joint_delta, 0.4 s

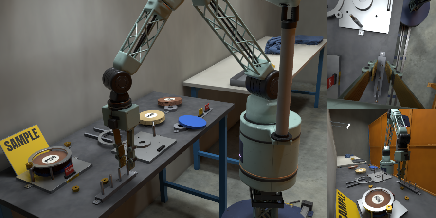R joints -39 36 104 0 40 -25, 614 472 925, 0 -1 -100, -90 43 0, 32. Torso joints 66. Base. Camera 256 1657 1619, 15 -92 -36, -99 -14 -6

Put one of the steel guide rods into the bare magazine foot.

R501503503503492494500 B500500500
